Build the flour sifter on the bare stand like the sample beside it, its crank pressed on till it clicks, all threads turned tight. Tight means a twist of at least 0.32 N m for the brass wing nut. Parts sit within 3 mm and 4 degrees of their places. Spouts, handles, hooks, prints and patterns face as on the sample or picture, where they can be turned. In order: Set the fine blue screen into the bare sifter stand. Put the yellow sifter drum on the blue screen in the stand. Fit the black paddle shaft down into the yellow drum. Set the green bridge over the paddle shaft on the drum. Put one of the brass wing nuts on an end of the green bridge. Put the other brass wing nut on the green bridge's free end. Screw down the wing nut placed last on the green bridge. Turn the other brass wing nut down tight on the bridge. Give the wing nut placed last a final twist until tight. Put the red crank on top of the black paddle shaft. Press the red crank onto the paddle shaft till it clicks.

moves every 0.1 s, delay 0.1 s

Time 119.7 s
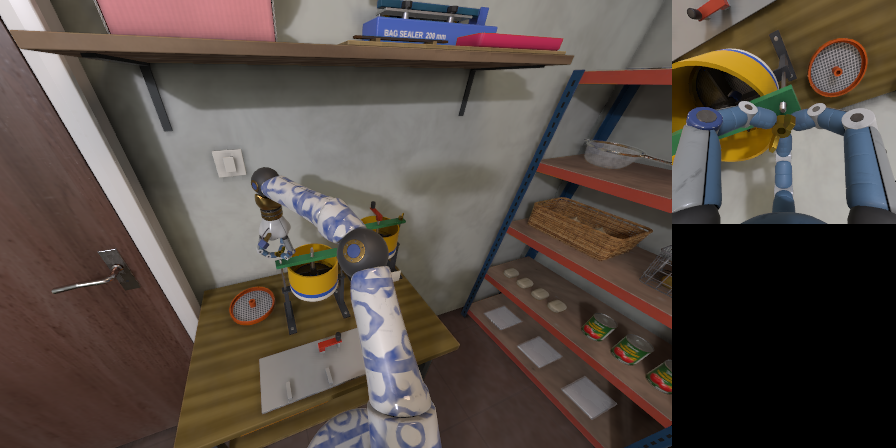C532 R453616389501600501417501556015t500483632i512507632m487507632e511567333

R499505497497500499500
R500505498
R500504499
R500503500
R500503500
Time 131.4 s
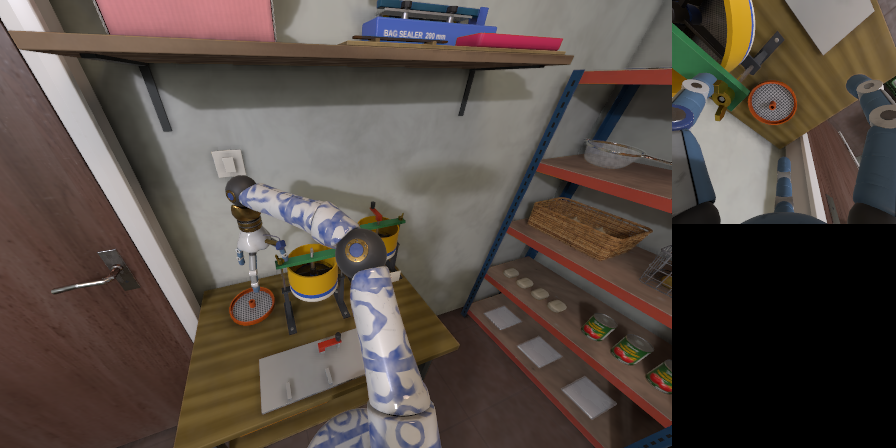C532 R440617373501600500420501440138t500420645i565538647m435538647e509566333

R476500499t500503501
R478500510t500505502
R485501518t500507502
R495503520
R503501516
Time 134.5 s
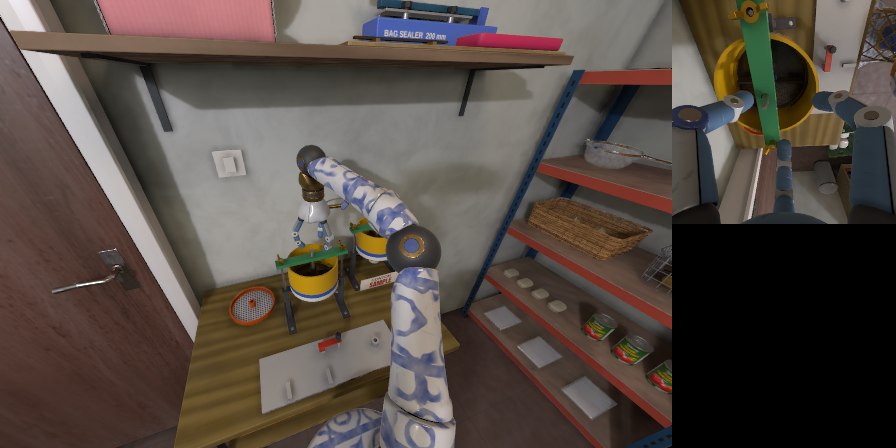C532 R486603391500600499476499403060t500458646i531518646m469518646e538564331

R522513504
R512515503
R505515502m499501500
R502509500
hold
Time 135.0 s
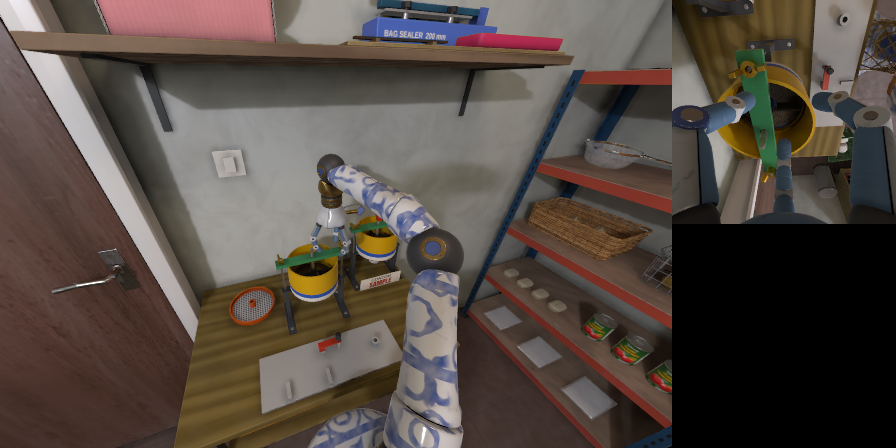C532 R494610392501600499476499403066t500459646i535520647m465520647e544565330

hold
hold
R500506499
R501511497
R501512497
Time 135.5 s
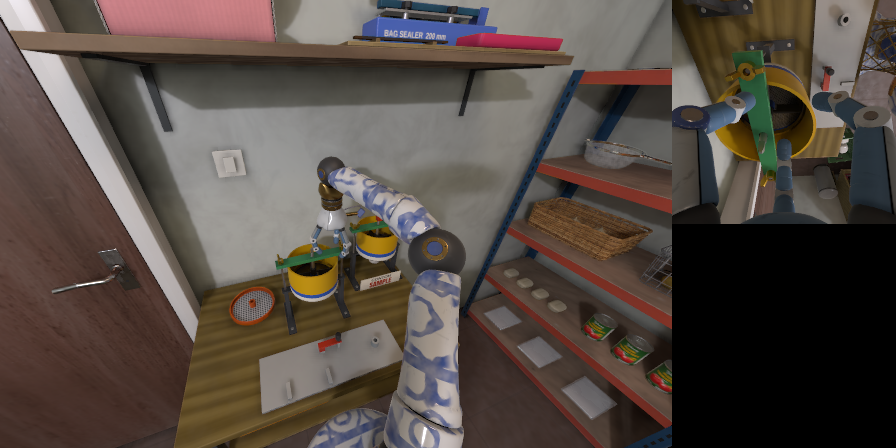C532 R495612392501600499476499403066t500459646i535520647m465520647e545565330

R500509500
R499505506
R500502512
R503500516
R509500517
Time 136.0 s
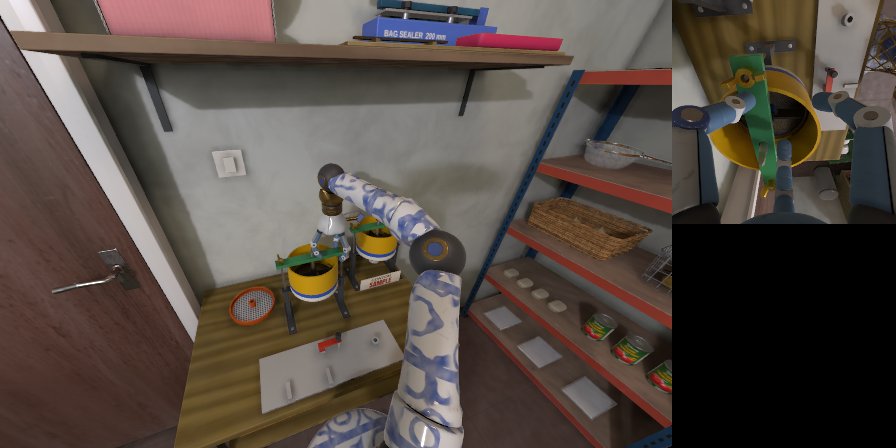C532 R495615395501600499476499403066t500459646i535521647m465520647e544567332

R517500511
R524500504
R523499492e521497490
R517499482t500498501
R504499477
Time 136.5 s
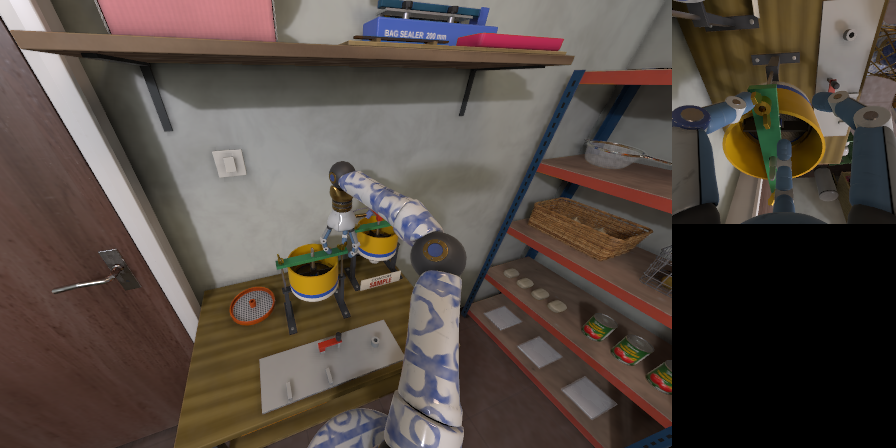C532 R503615396501600499477499403067t500457647i535521647m465521647e550567330

R491500477t500502500
R480500486t500504499
R475500497t500505499
R478500510t500506499
R486500520
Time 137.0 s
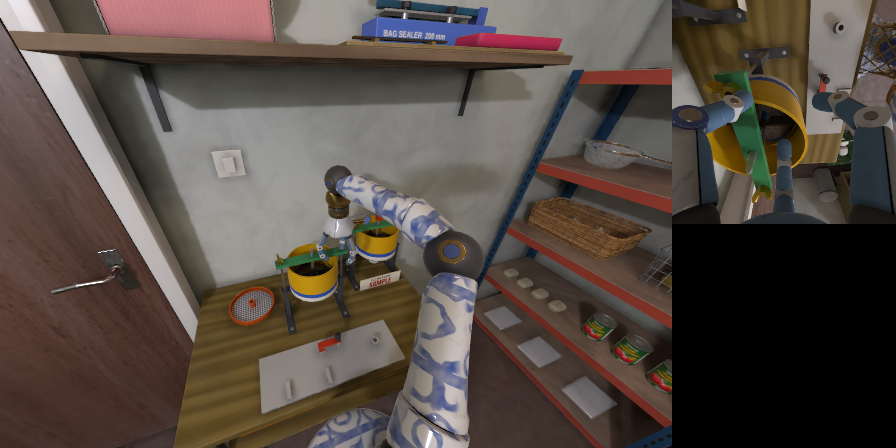C532 R497615390501600499476499403066t500459646i535521647m465521647e547565330

R500501524
R513502521
R522501510t500495501
R525501499t500493501
R521500487t500492501e523494487
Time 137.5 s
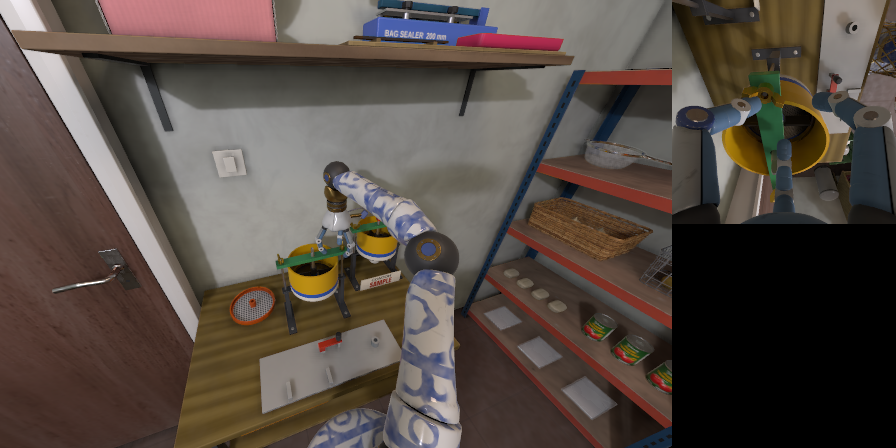C532 R500615398501600499477499403062t500465645i535521647m465521647e546568332

R514501479t500492502
R499500477
R484499480
R476500492t500504499
R476500505t500506499
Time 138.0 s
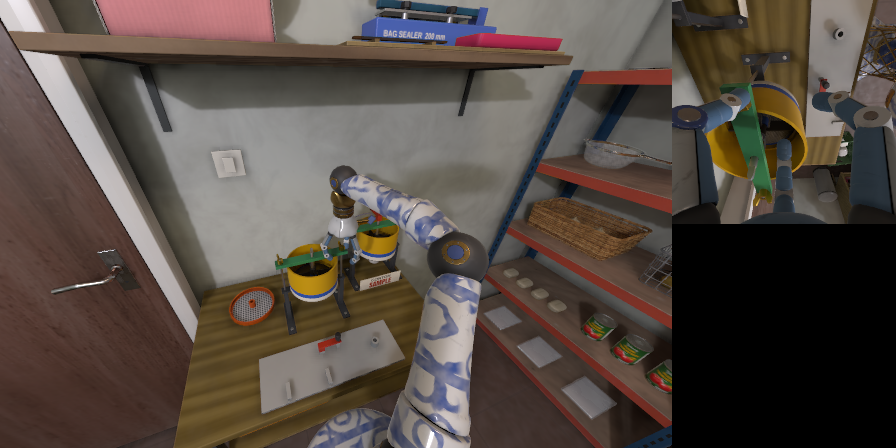C532 R501616389501600499476500403070t500453648i535521647m465521647e550564327

R482500517t500506499
R491501523t500504500
R507502523
R519501517t500497500
R524500504t500495501
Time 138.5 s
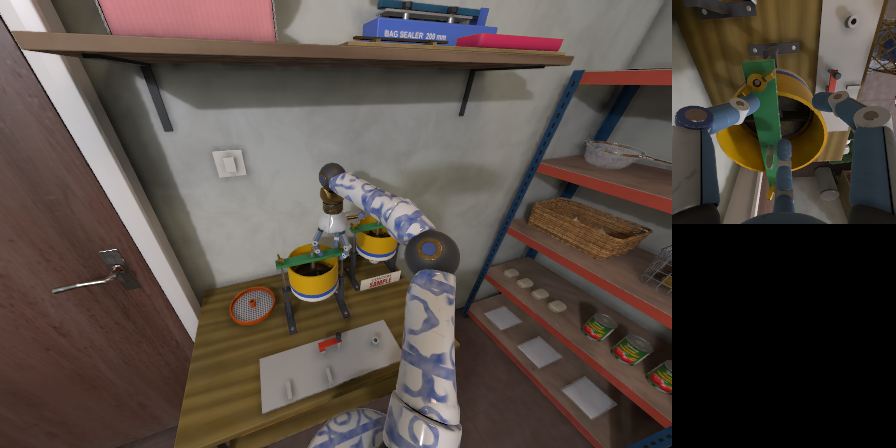C532 R497616398501600499476499403062t500464646i535521647m465521647e544568333

R524500492t500494501e522497489
R516500481t500496501
R505500476t500499500
R490499479t500502499
R480499486t500504499
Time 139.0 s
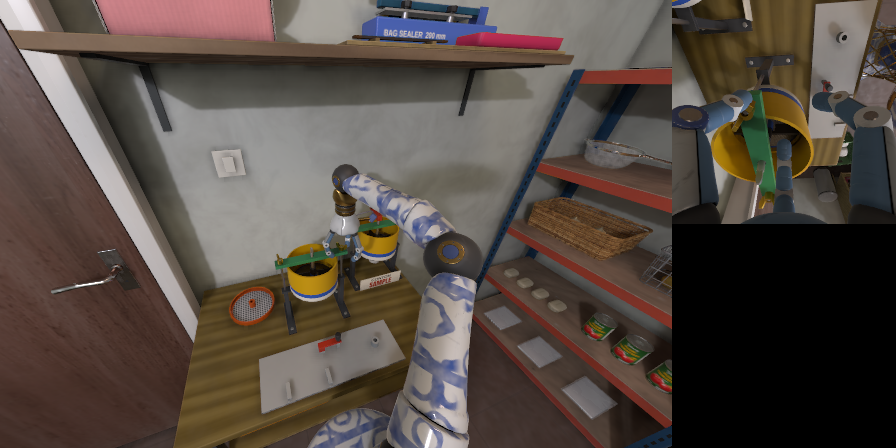C532 R503616391501600500476500403069t500454647i535521647m465521647e552564327

R476500499t500506499
R477500511t500507499
R488501521
R500501525
R514501520t500498501
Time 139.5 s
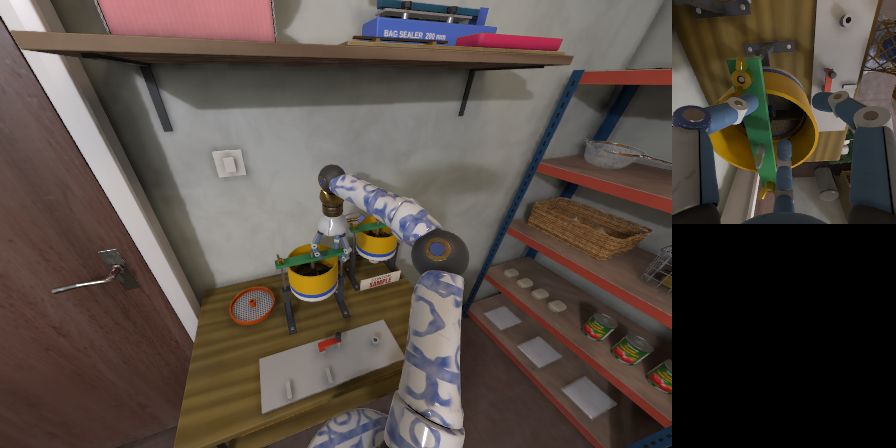C532 R495616395501600499476499403063t500464645i535521647m465521647e544567333

R522501511t500495501
R524501497t500493502e519499493
R521501487t500491502
R513501479t500491502
R501501476t500495501
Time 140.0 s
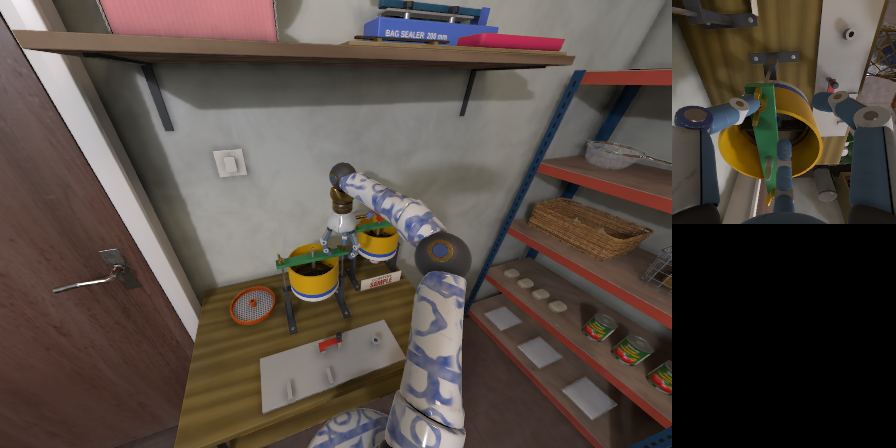C532 R504616395501600500477500403067t500457647i535521647m465521647e551566328

R484499482t500501500
R476500493t500504499
R477500507t500506499
R481501517t500505499
R492501523t500504500
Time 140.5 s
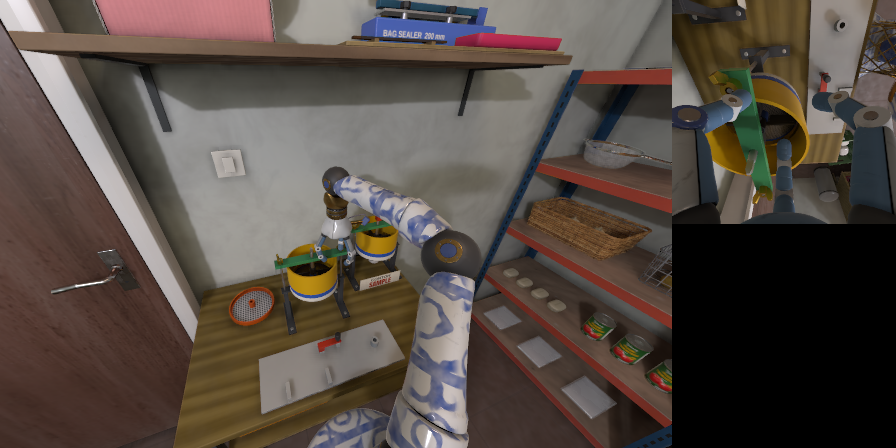C532 R497616391501600499475499403068t500456647i535521647m465521647e548564329

R506502524
R518501517t500493501
R526501508t500487502
R527502498t500481504e520499492
R520503492t500478504
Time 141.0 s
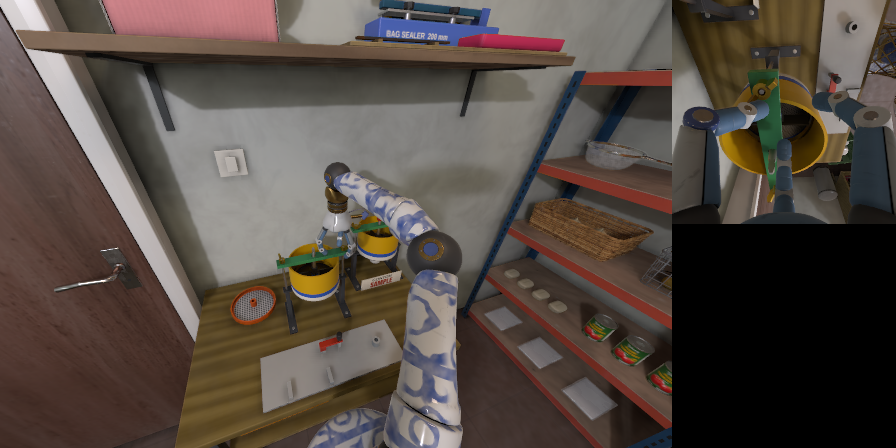C532 R500616398501600499477499403057t500473643i535521647m465521647e546567333

R507501488t500493501
R501499489t500502500
R501499495t500505500
hold
Rt500503499
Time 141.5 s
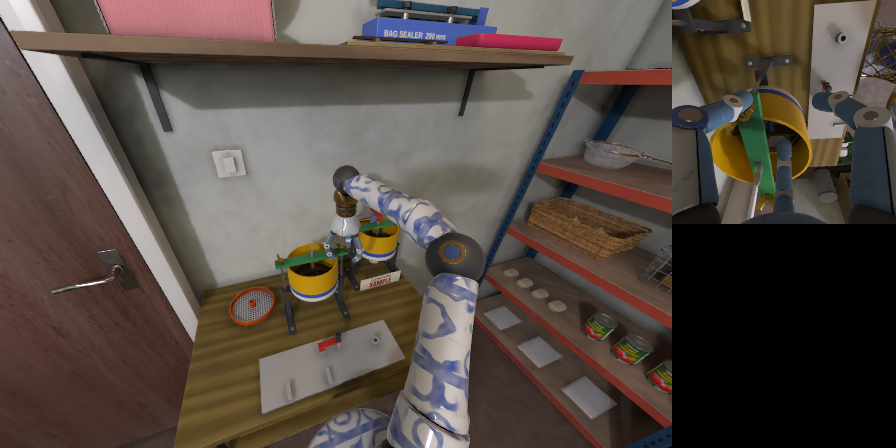C532 R505617393501600499476499403067t500457647i535521647m465521647e551565328

hold
Rt500503499
R500496499
R499491500t500501500i498498500m502499500
R499487502500504500500t500501500i496497500m504497500
R498487506500507500500t500499500
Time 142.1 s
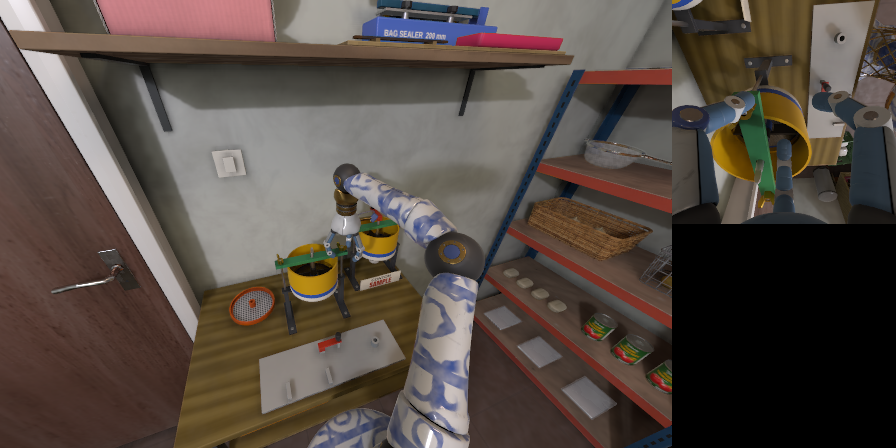C532 R505614394501600499476499403065t500458647i534520647m465520647e550565328

R497492513500509500500i496498500m504497500
R495498519500509500500t500501500i499500500m501500500
R494500522500509500500t500510498i489494497m511494497
R495501521501509500500t500502500i498499500m502499500
R497505513501509499500t500504501
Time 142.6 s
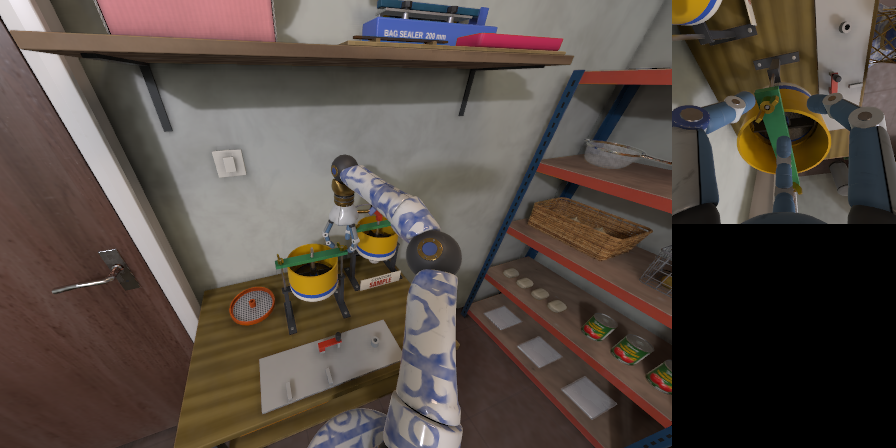C532 R502611402500600499460499408050t500463646i526515645m473515645e540569334

R499510504500509499500t500503501
R500512500500508500500
R500511500501508500500t500508498i490494497m510494497
R500506500501505500500t500517494i478487490m522487490
Rt500500501i502501501m498501501
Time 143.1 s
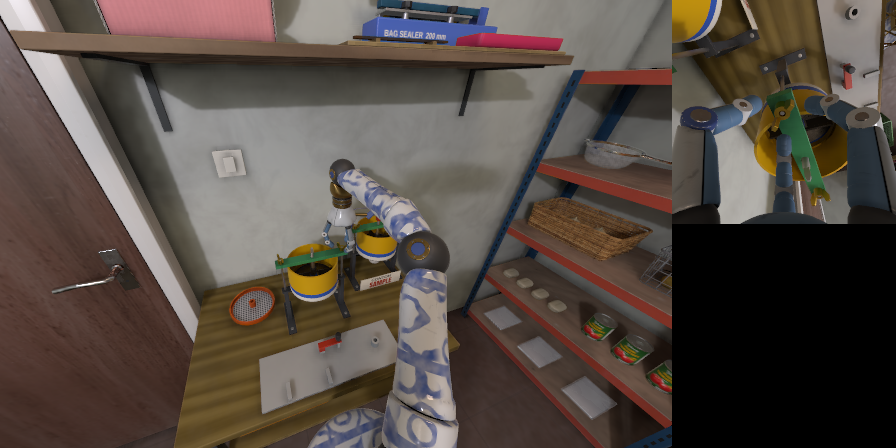C532 R502616404501600499448500415047t500467646i526515646m473515646e541570335

Rt500494502
hold
hold
R500503500i502501500m498501500
R501505500t500503500i497498500m503498500
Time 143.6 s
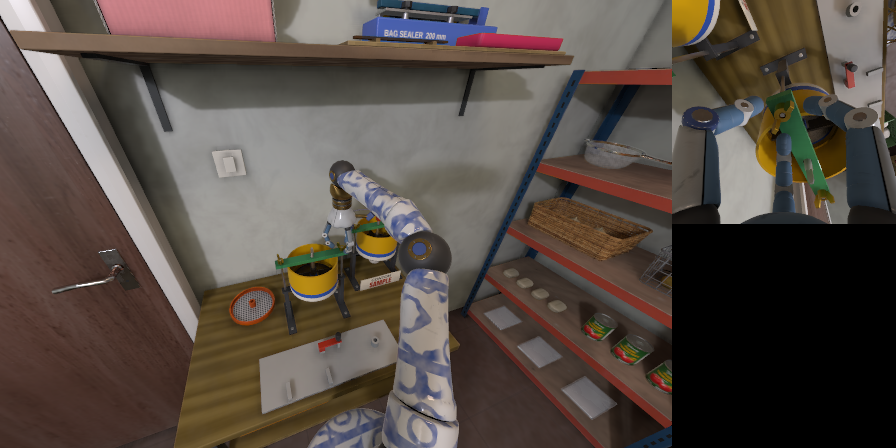C532 R502616404501600499447500416048t500467646i527516647m472516647e541569335

R501504501t500505500i495497500m505497500
hold
Rt500505500i495497500m505497500
Rt500505500i495497500m505497500
Rt500505500i495497500m505497500
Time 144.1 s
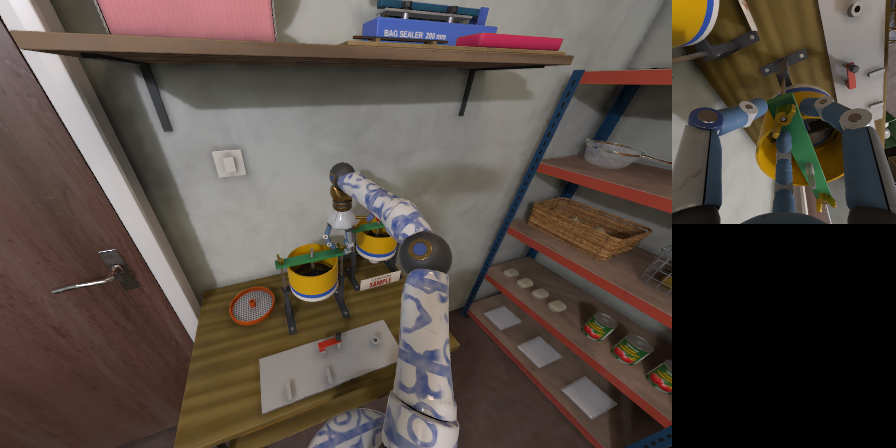C532 R502618404501600499447500415038t500473646i523513647m477513647e542570335

Rt500505500i495497500m505497500
Rt500505500i495497500m505497500
Rt500505500i495497500m505497500
Rt500505500i495497499m505497499
Rt500505500i495497499m506497499
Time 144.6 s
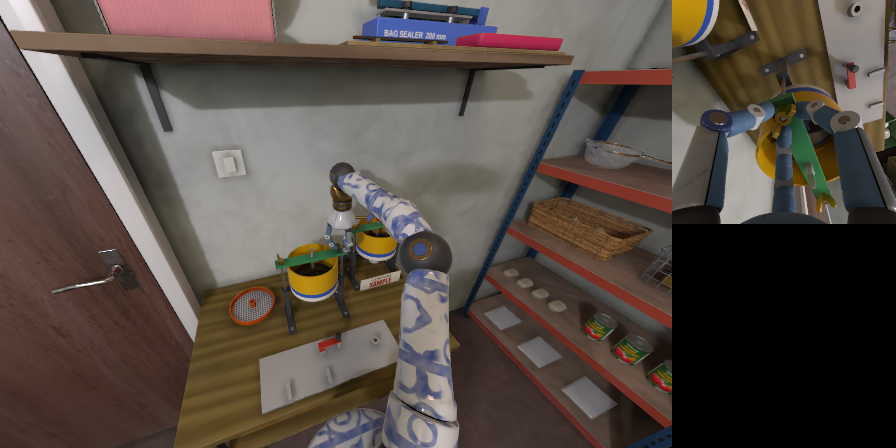C532 R502618404501600499447500415021t500481646i516509647m484509647e541570335

Rt500505500i499500499
Rt500499500m505497500
Rt500504498i495496497m505496497
Rt500512494i485490492m514491491
Rt500516492i482489490m517489488
R500500500500503500500
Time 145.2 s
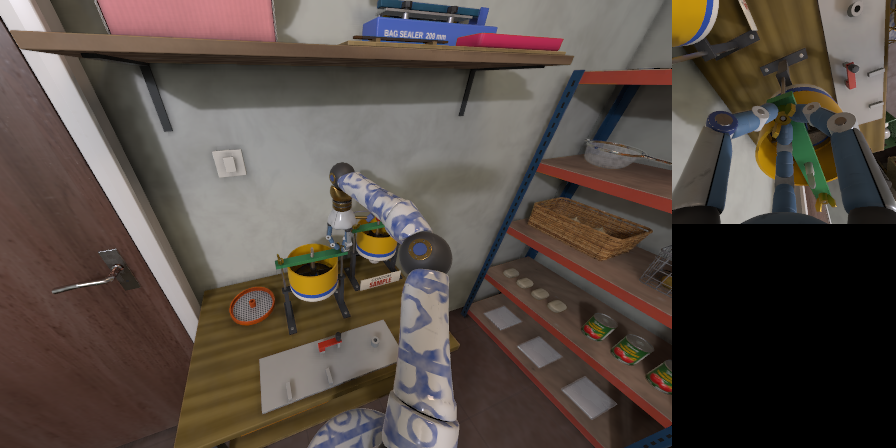C532 R502618404501600499447500415013t500484646i512507646m489508647e542570335

R500499500500521500500m517489489e500500500
R500499500500541500500i484489490
R500499500500552500500i483490489m516487488
R500499501500554500500t500516492i480491488m517483487
R500499501501554500500t500515492i481494489m511482489
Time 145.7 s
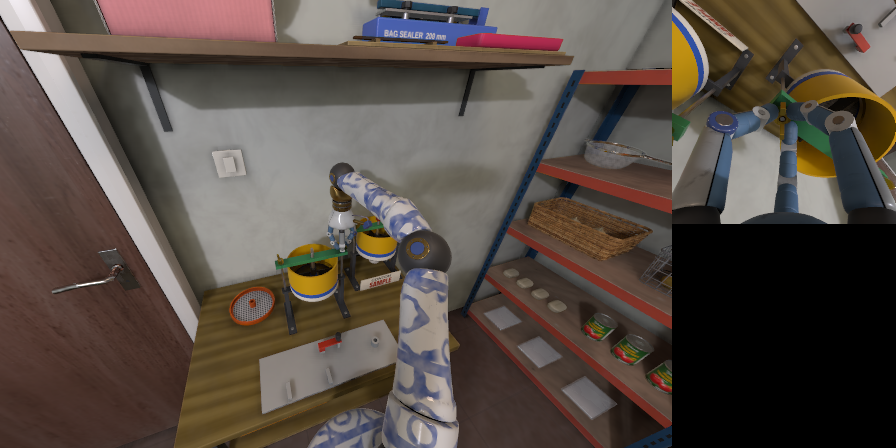C532 R502618404501600499409500459012t500485646i513504646m494511645e541569334

R500499501501554500500t500517491i478494488m508480490e495495497
R500499501500555500500t500519490i475494486m509477489
R500499501500554500500t500520489i474494485m510476487
R501499501500555500500m507474488
R502499502501551500500t501521488i478497487m504472489
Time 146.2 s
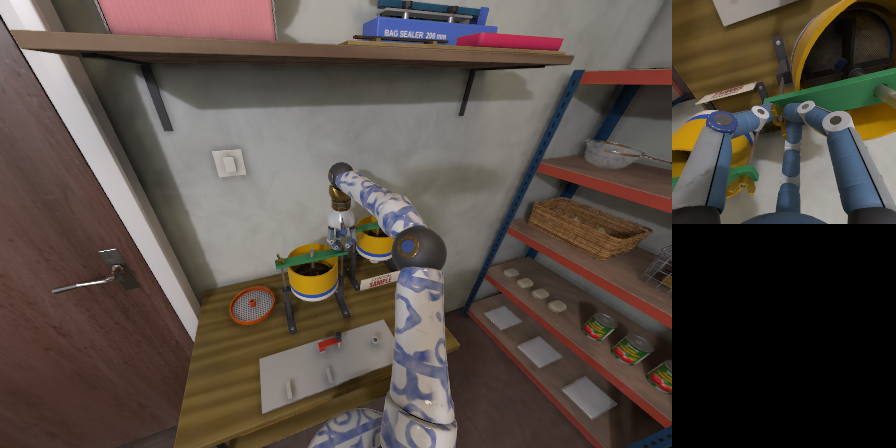C532 R502618405501600499420502560010t500484647i510502645m500512642e536565332

R502498501501533501500t501521488m501472491
R502498500501514501500e503499499
Rt501522488i477499488
Rt502522488i477500488m500471491
R502498500501500500500t502522487i477500487
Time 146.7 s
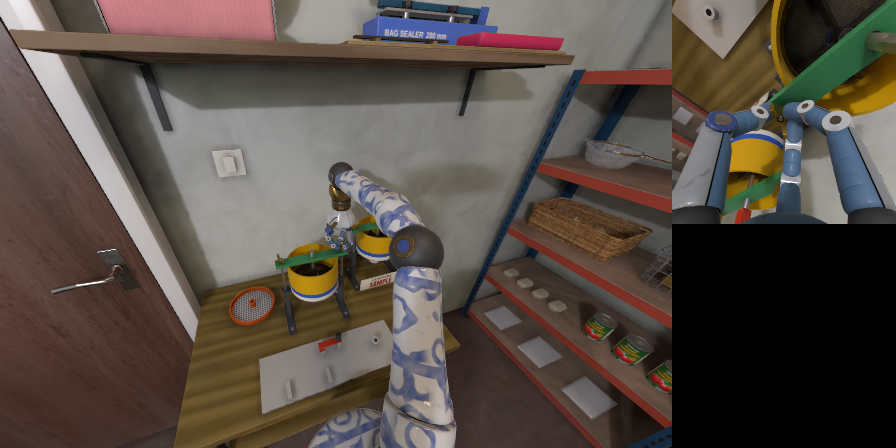C532 R502618405501600499440502580011t500483647i511501645m501512642e535564332

R502499500501489501500t502522487i476500487
R502499500500476501500t502523487
R502498500500470501500t502522487m500473491
R503499501501470500500t501517491i485495491m502481494
R504500502501480500500t500506497i497498498m501496499
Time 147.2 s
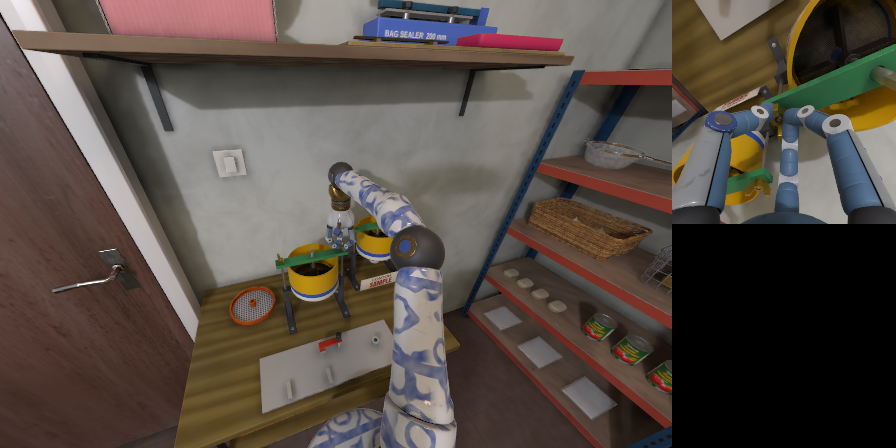C532 R501618404501600499414501551006t500483647i505505643m499509642e537565332

Rt500500499i505499502m501502500
Rt500499500m500502500
Rt500499500i504499501m498502501
Rt500498500i503498499m497502500
Rt500495500i507501500m492503501
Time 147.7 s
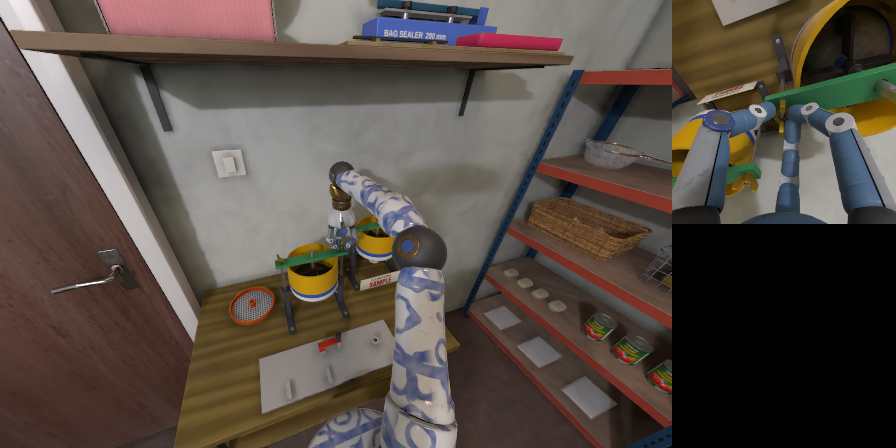C532 R502617405501600500411501545013t500481647i511507646m499512643e537565332

Rt500489500i514506500m481507503
Rt500486500i519511501m474506504
Rt500491500i513509501m480507503
Ri505505501m485503501
Rm495499501
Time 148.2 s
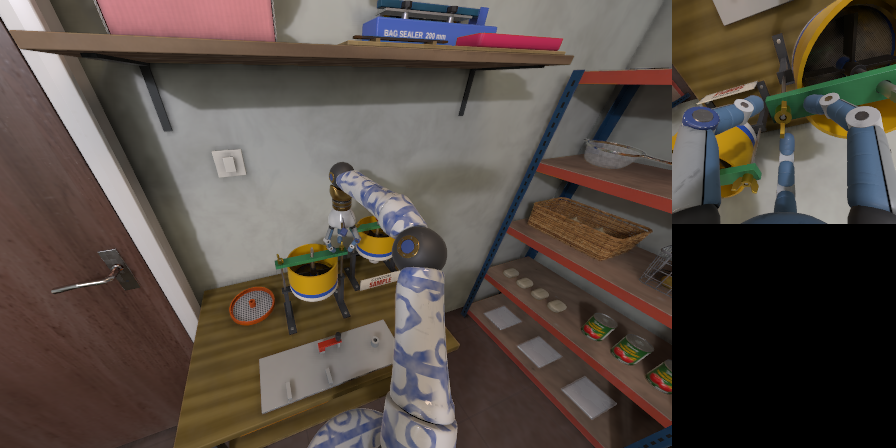C532 R502618405501600500411501545051t500467647i529516646m472520646e537565332

Rm499497500
hold
Rm501498500
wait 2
R500489499
R499478499500499500500
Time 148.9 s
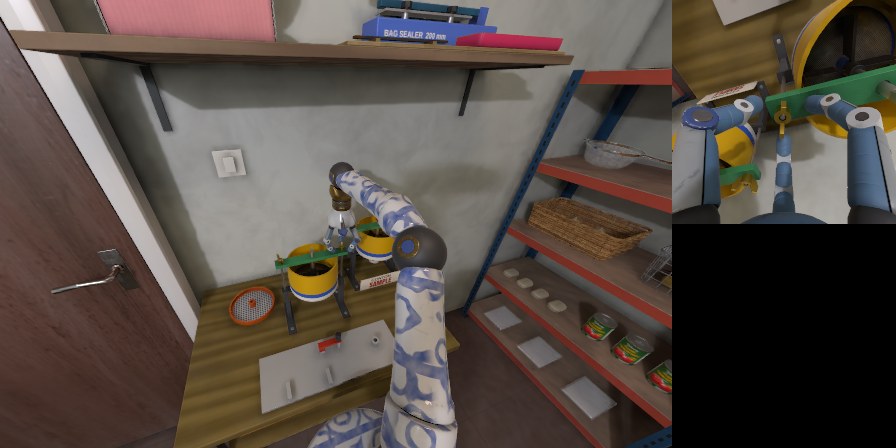C532 R502618405501600499410501545050t500467647i529516647m471516647e537565332

R495472498500496500500
R490473496500492500500
R478475491499485500500
R466478487499479500500e480500502
R456484484500473500500e479500501
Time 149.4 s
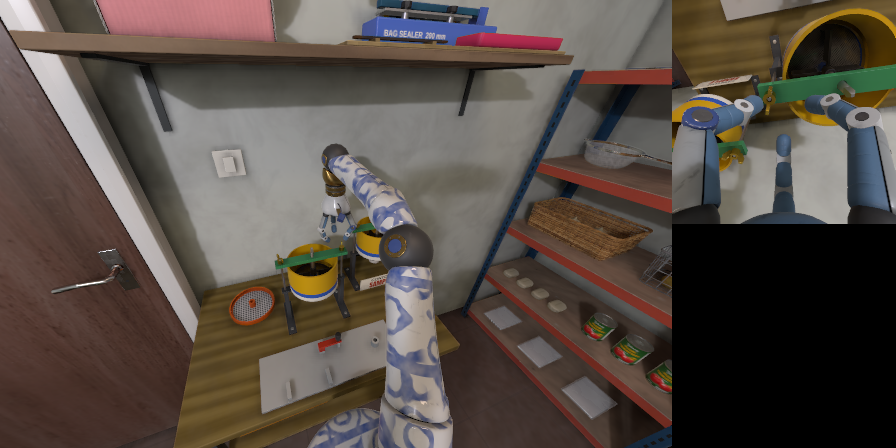C532 R493603401501600499403501525050t500467647i529516647m471516647e528564333

R452490483500469500500e478500500
R451494482500467500500e477501500
R451498482500466501500e477503501
R451504482500467501500e478504501
R452509483500470501500e479505501
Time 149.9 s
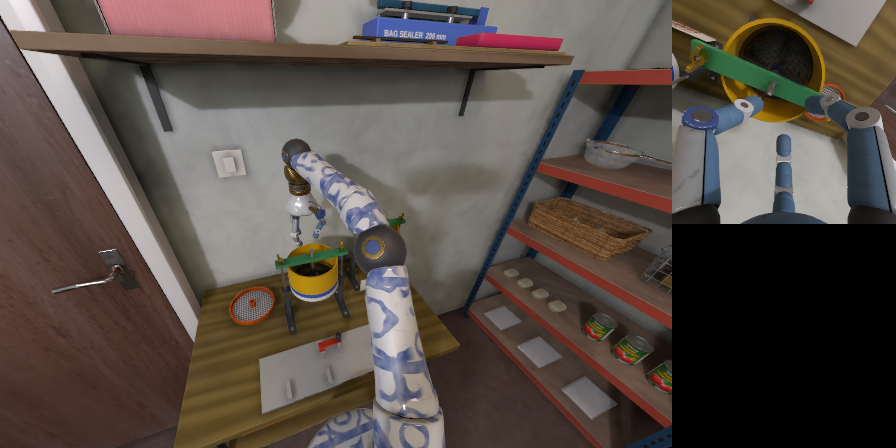C532 R470600393500600500404500472050t500467647i529516647m471516647e519564333

R457515485500474501500e484505502
R466520488500480500500e489507503
R480521492500487500500
R490519496500493501500
R498512499
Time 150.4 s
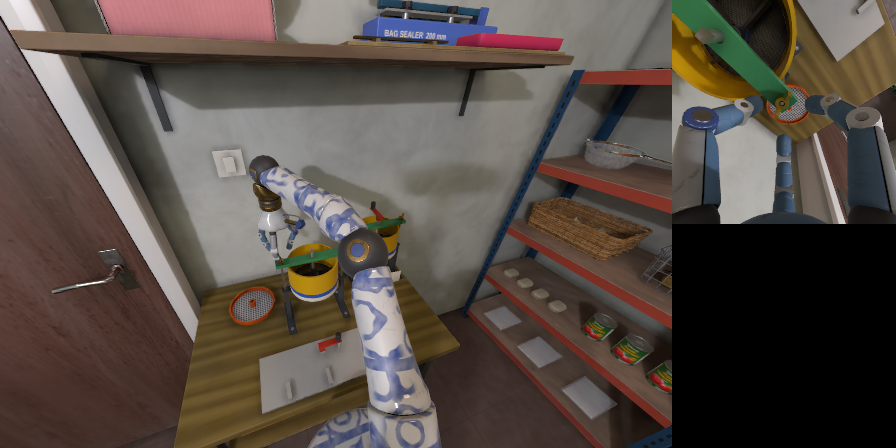C532 R453610386500600500421500438050t500467647i529516647m471516647e512567334

hold
hold
R501499500500500500500
R501501501
R500507502
R500514503
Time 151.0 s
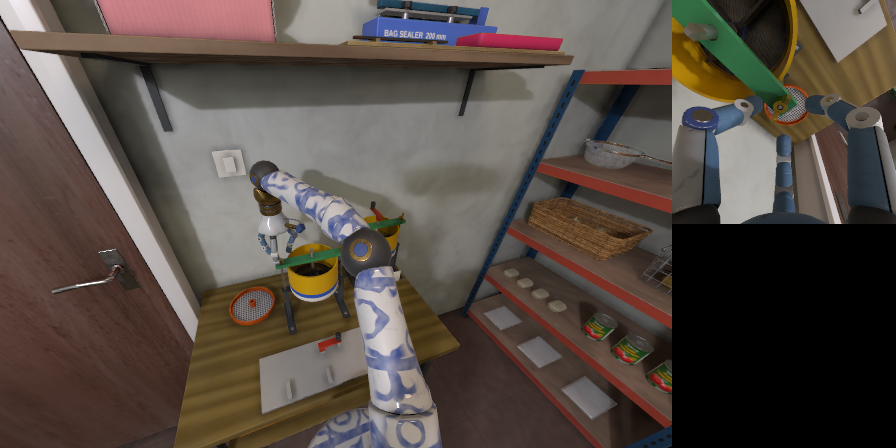C532 R452612387500600500422500438050t500467647i529516647m471516647e513568335

R500516503
R500514501t500503500i497499500m503499500
R500508500t500505500i496498500m504498500
Rt500505500i496497500m504498500
R500500500t500505500i496497500m504497500
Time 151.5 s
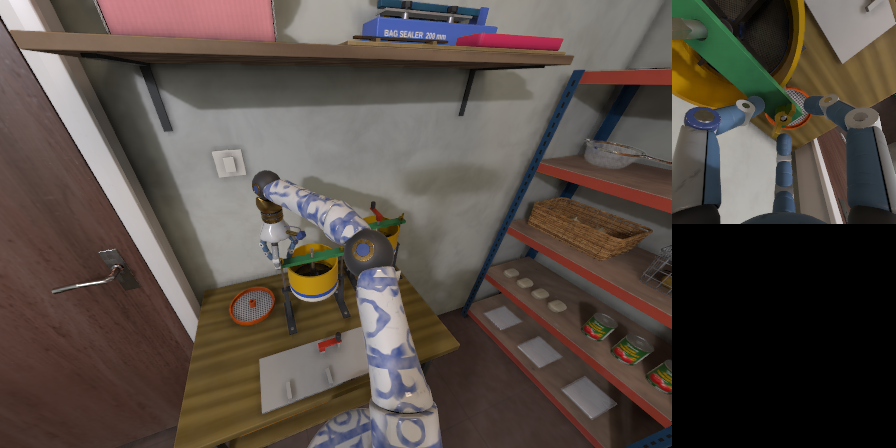C532 R452618387500600500421500438044t500471647i526515647m474515647e514569336

Rt500505500i496497500m504497500
Rt500505500i495498500m504498500
Rt500505500i495498500m505498500
Rt500505500i495498500m505498500
Rt500505500i496497500m504497500
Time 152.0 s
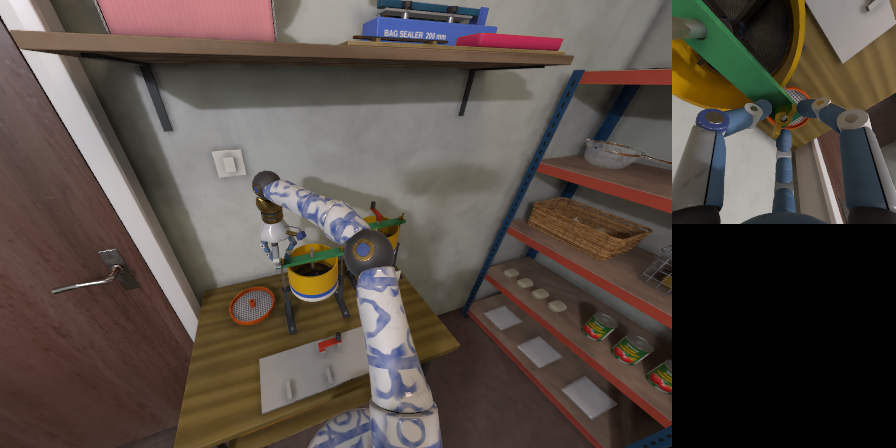C532 R452618387500600500421500438029t500478647i519512647m480512647e514569336

Rt500505500i496497500m504497500
Rt500505500i496497500m504497500
Rt500505500i495497500m505498500
Rt500500499i495497500m505497500
Ri500500499m505497499
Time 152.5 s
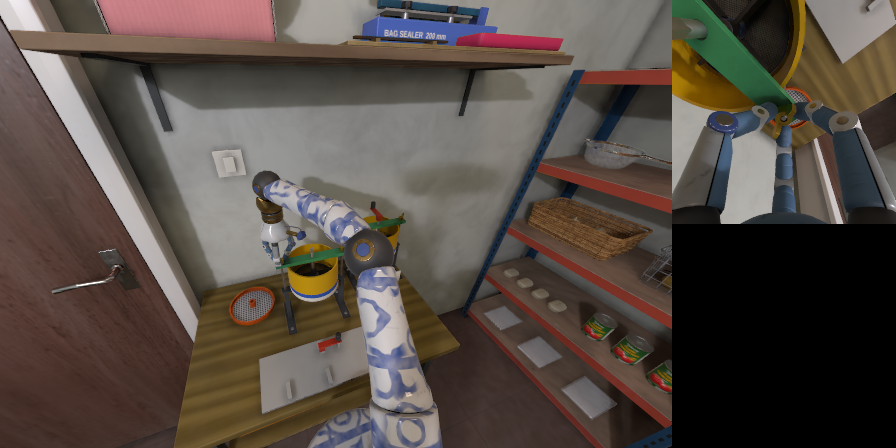C532 R452618387500600500421500438017t500484648i514509647m486509647e514569336

Rt500500499m506496499
Ri501500499m506496499
Rt500503499i495497498m504497498
Rt500510495i486492493m512492491
Rt500517491i479488487m520487485
Rt500516492i481489488
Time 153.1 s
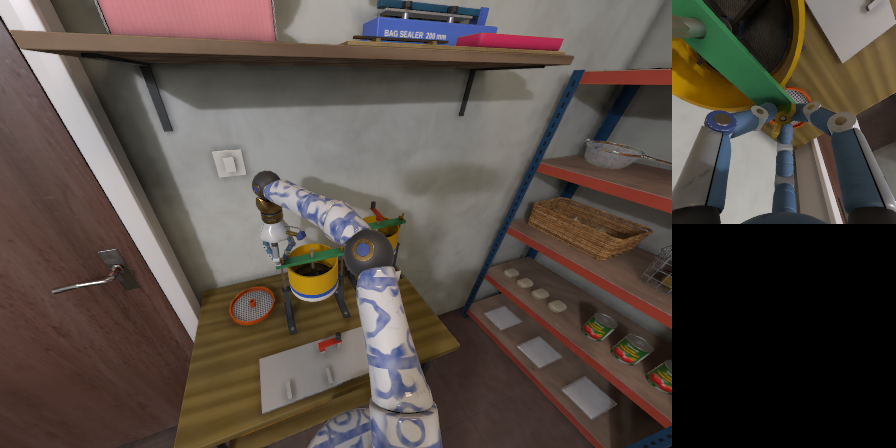C532 R452618387500600500422500438013t500484646i512507646m490507646e514569336

R501499500500503500500t500515493
R500499500500521500500t500515492i481488488
R500499500500542500500t500517491i478487486m521486484
R500499500500552500500t500516492i480489487m519485486e497495496
R500499501500554500500t500513493i482492490m514485489
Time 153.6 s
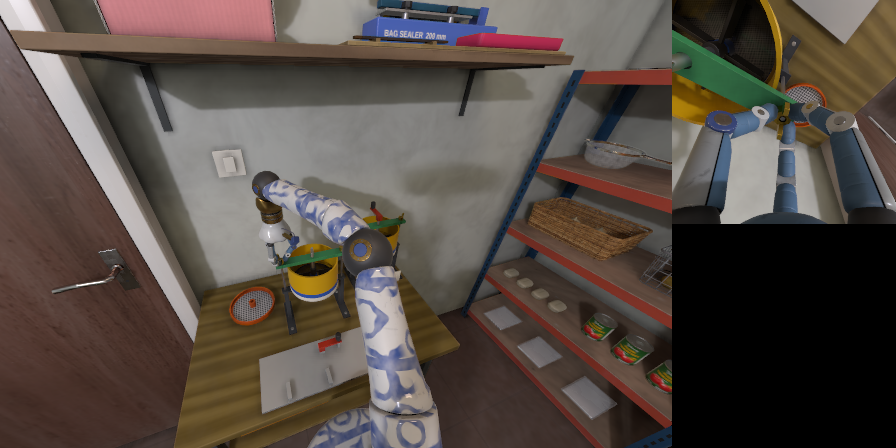C532 R452619388500600500402500482011t500484646i512504645m494510645e513567335

R501498501500554500500t500513494i483495492m509483491
R501498501500554500500t500515492i480494489m509481489
R501499501500554500500t500515493i481496490m506481492
R501499500500554501500t500517491i479495488m508479490e497496496
R501498500500555501500t500519490i476494486m509477488
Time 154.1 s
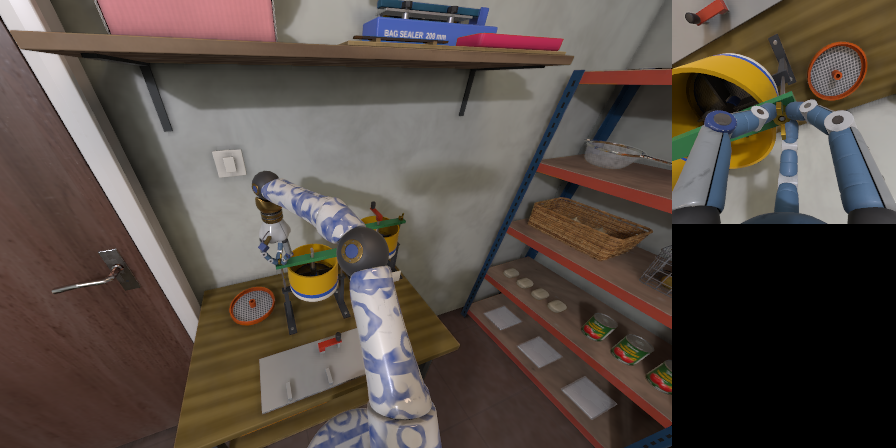C532 R453618388500600500430501571011t500483646i512503645m496510644e511565332

R501498500500551501500i476494485m509475487
R501498500500533500500i477495486m507473487
Rt501520489i479497488m505471488
R502498499501503500500
R502498499t501520489i479498489
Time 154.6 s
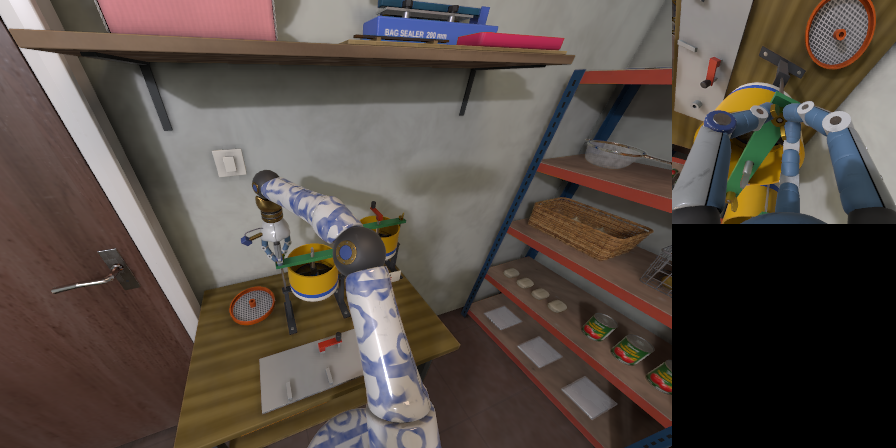C532 R452618388500600499470501596010t500483646i510502644m499512643e509564330

hold
R502498499501505500500
R502498499501523500500t501521488i479499488
R502498499501538500500
R502498499501530501500
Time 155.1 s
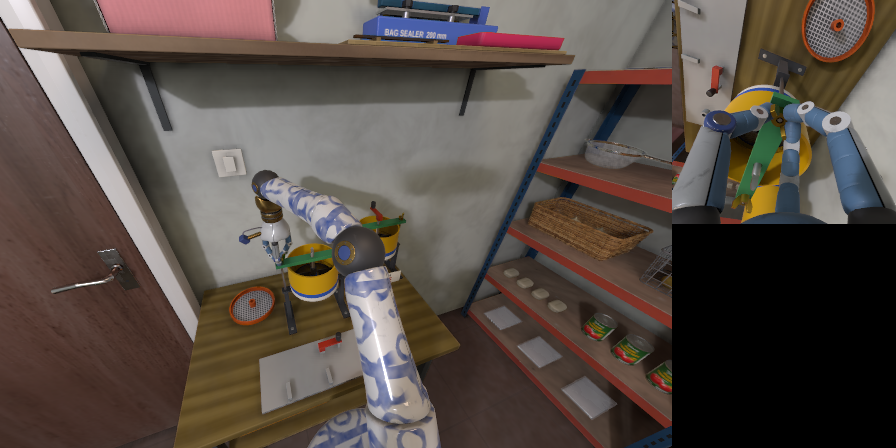C532 R453618388500600499497501600010t500483646i510502645m499512643e508563329

R502498499501514501500
Rt501521488i478499487
R501498498t501521488m503471489
R501498498501504500500t501522488i477499487
R501498498500518499500t501522488e501499499
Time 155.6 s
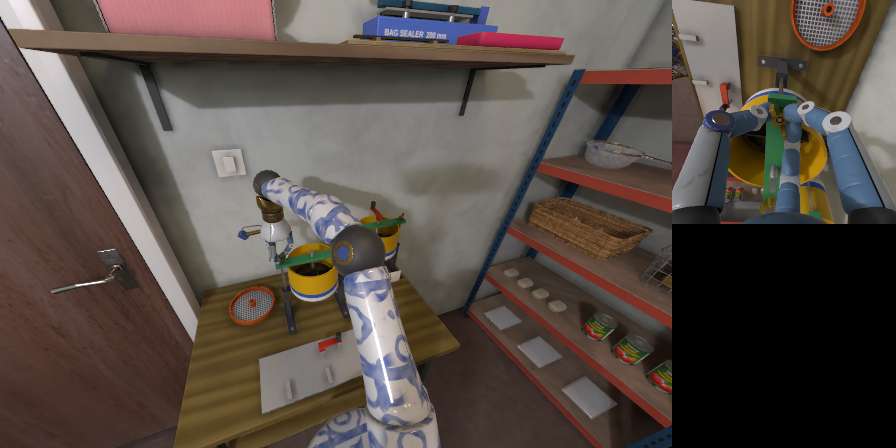C532 R453618388499600499509501600011t500482646i510502645m500512643e508562329

R501498498500530499500t502522488
R501498498501524500500t502522488
Rt502522487i476500486
Rt502522488
Rt502522488i475500486
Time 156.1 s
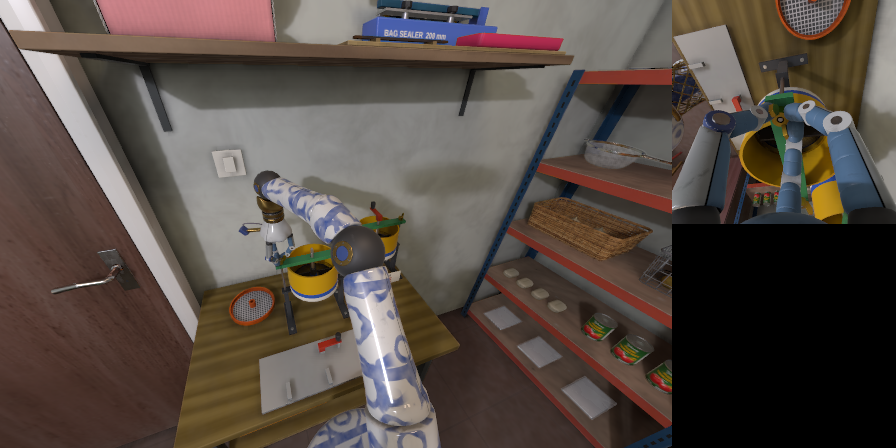C532 R453619388500600499536501593012t500483646i511502645m502513642e508562329

R499498498501499500500t502522488
R499498498501486500500t502522487i474500485
R499498498501471500500t502522487
R500498498501462499500t502522488
R501498498501462499500t502516492i485495491m503480493
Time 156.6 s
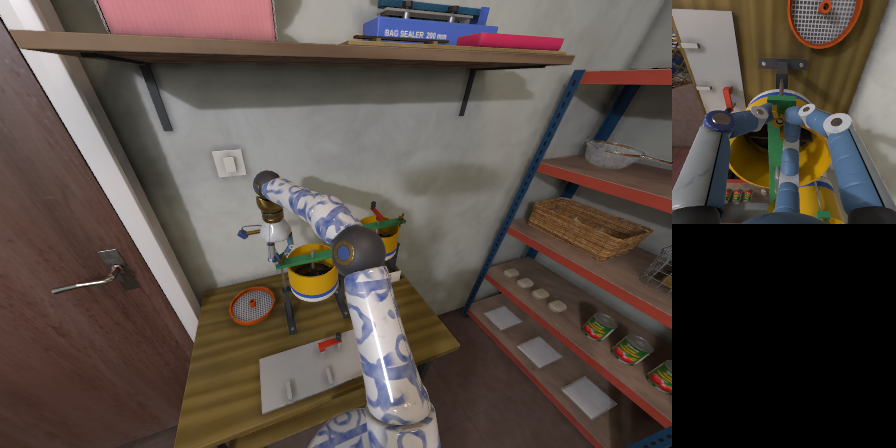C532 R452619388500600499501501600007t500484646i506506644m499509643e509563329

R503498498501476500500t501505498i497497498m502495498
R504498499500490500500t500499500i504499501m502502500
Rt500498500i505499501m502501499
Rt500498500i504499500m500501499
Rt500498500i503498500m498501500
